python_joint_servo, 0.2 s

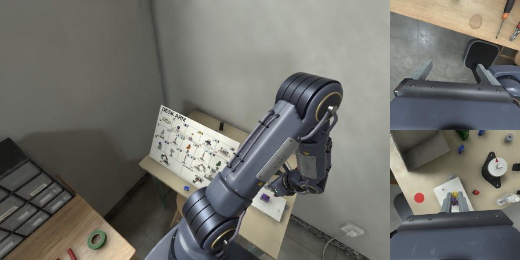R joints 118 27 -10 115 61 47 -156, -57 -516 117, 38 -15 -91, -37 -93 1, 15. L joints -28 -34 -50 112 -45 85 -7, 190 470 346, 0 0 -100, 17 -99 0, 110. Torso joints 534. Base. Camera 13 -65 826, 38 -56 -74, -83 -56 0
right.servo_j([2.061, 0.474, -0.168, 2.015, 1.066, 0.819, -2.729])
right.gripper.move(0.015)
left.servo_j([-0.496, -0.602, -0.880, 1.960, -0.784, 1.490, -0.120])
left.gripper.move(0.110)
torso.move(0.534)
base.move(0.000, 0.000, 0.000)

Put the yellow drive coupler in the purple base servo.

right.servo_j([2.050, 0.516, -0.201, 2.026, 1.115, 0.816, -2.805])
right.gripper.move(0.000)
left.servo_j([-0.497, -0.601, -0.881, 1.960, -0.784, 1.490, -0.121])
